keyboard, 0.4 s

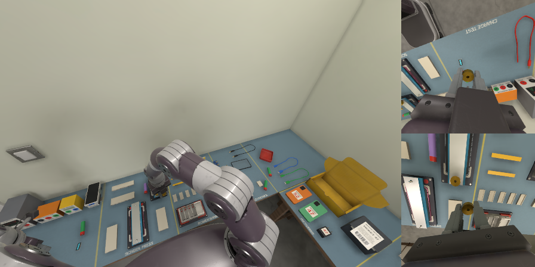R -198 773 345, 2 100 0, 79 -2 62, 26. L -620 724 95, -1 100 0, -99 -1 15, 26. Base. Camera 887, 0 69 72, 100 0 0

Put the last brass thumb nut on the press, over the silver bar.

R> a102 f12 s28 q9 x6 L> d107 f1 w13 q36 x6
